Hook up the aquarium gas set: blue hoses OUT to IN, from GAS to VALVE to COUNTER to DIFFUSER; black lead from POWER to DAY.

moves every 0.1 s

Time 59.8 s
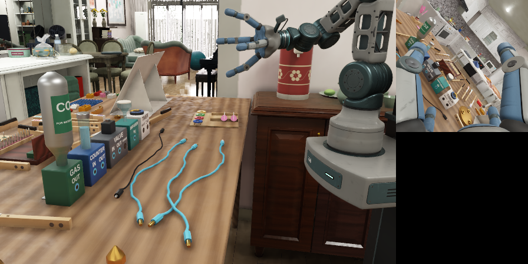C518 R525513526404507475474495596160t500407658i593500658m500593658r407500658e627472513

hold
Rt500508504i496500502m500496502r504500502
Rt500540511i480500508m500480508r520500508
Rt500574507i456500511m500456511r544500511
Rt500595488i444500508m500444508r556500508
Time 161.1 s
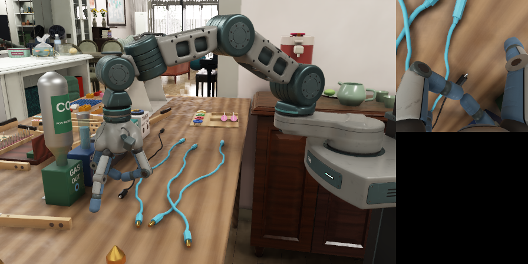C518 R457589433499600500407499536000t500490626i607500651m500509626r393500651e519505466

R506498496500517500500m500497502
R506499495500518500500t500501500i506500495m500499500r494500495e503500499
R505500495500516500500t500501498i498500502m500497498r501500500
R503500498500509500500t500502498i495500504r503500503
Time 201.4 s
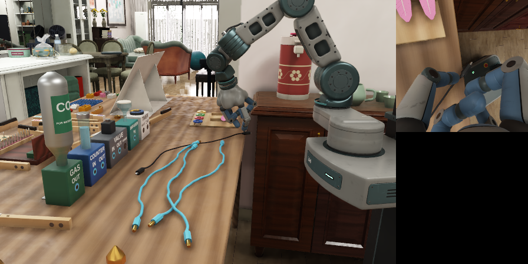C518 R539585551532592523549504413021t500480657i521500625m500520657r523500599e571482521

R506504501515501494500
R506504501516501494500
R506504501516501494500
R505504502515501494500
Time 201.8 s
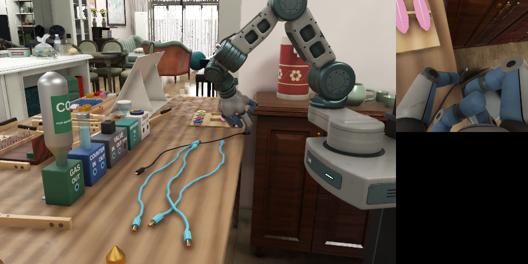C518 R542587552540582541548519414021t500480657i521500625m500520657r523500599e563485515

R505505502513501495500
R504508503509500496500
R504509504506500498500
R503509504
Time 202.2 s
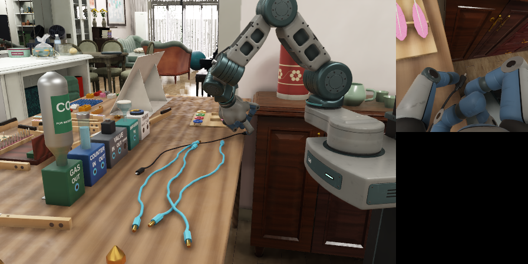C518 R544589553545573552549529418021t500480657i521500625m500520657r523500599e555489511

R501508503
R500507502
R500505502
hold
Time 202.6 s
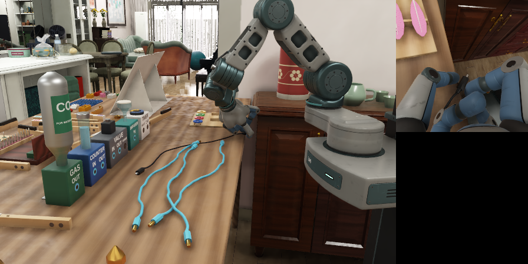C518 R544592554545573552549529418021t500480657i521500625m500520657r523500599e554491511

R500501500
hold
hold
hold
R500500500502500500500
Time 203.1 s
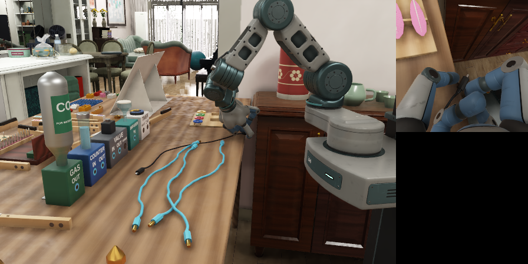C518 R544593554545573552549529418021t500480657i521500625m500520657r523500599e554491511

R500501500503500501500
R500501500504500502500
R501500500503500502500
R500500500502500501500
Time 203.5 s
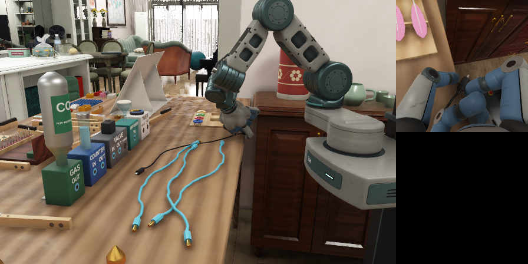C518 R544593555543571556548534419021t500480657i521500625m500520657r523500599e553491510

hold
hold
hold
Rt500510500m500494500
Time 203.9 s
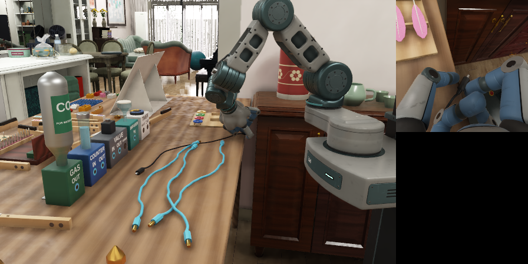C518 R544593555543571556548535419020t500481657i521500625m500520657r523500599e553492509

hold
Rt500510499m500494500
Rt500509498m500494500
Rt500512496m500494500
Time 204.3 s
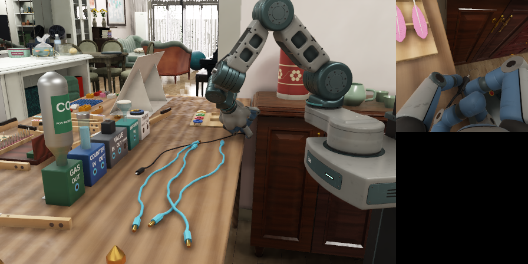C518 R544593555543571556548535419010t500488659i521500625m500517660r523500599e553492509

Rt500516493
Rt500517490m500491497
Rt500516489
Rt500512491
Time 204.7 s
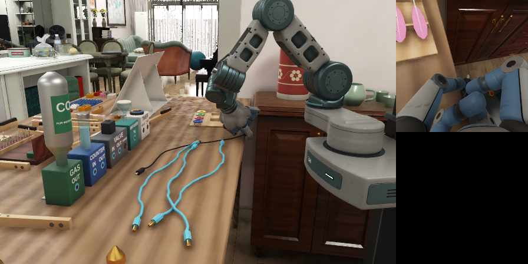C518 R544593555543571556548535419007t500497654i521500625m500523663r523500599e553492509

hold
hold
R500500499
R500499499
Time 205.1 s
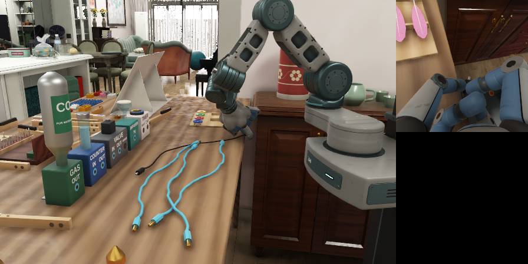C518 R544593555543571556548535419006t500498653i521500625m500523663r523500599e553492509

R499496500498500499500
R497492501496500498500
R493490502494500497500
R491489502492500495500
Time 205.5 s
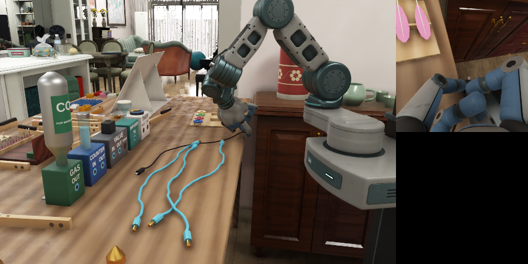C518 R542589555545573551549528417006t500498653i521500625m500523663r523500599e553490511

R492491502493500496500
R495495501495500497500
hold
hold
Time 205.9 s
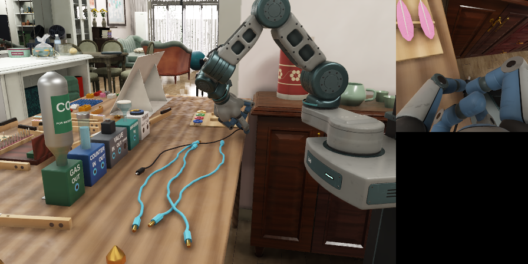C518 R540588555548574547550521416006t500498653i521500625m500523663r523500599e552490513

hold
R499498501
R497497501498501501500
R494493501495503504500
